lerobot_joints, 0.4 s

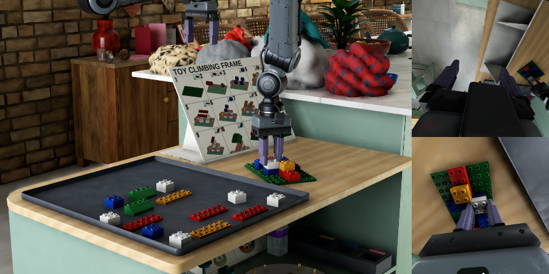R joints 40 41 -97 69 -38 -20 50, 350 -315 47, 0 0 -100, -87 49 0, 30. L joints 23 -6 -13 82 1 -106 13, 546 118 326, 0 0 -100, 0 -100 0, 94. Torso joints 682. Base. Camera -1076 -1389 540, 72 66 -24, 68 -74 0
{"right_j1.pos": 39.7, "right_j2.pos": 41.1, "right_j3.pos": -96.8, "right_j4.pos": 69.5, "right_j5.pos": -37.5, "right_j6.pos": -20.1, "right_j7.pos": 50.0, "right_grip.pos": 32, "left_j1.pos": 23.2, "left_j2.pos": -5.5, "left_j3.pos": -13.4, "left_j4.pos": 81.8, "left_j5.pos": 1.1, "left_j6.pos": -105.6, "left_j7.pos": 13.5, "left_grip.pos": 100, "t1.pos": 682.2, "forward.pos": 0.0, "left.pos": 0.0, "turn_left.pos": 0.0}

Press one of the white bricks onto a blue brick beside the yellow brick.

{"right_j1.pos": 39.7, "right_j2.pos": 41.1, "right_j3.pos": -96.8, "right_j4.pos": 69.5, "right_j5.pos": -37.5, "right_j6.pos": -20.1, "right_j7.pos": 50.0, "right_grip.pos": 49, "left_j1.pos": 23.2, "left_j2.pos": -5.6, "left_j3.pos": -13.5, "left_j4.pos": 81.7, "left_j5.pos": 1.1, "left_j6.pos": -105.6, "left_j7.pos": 13.5, "left_grip.pos": 100, "t1.pos": 682.2, "forward.pos": 0.0, "left.pos": -0.1, "turn_left.pos": 0.0}
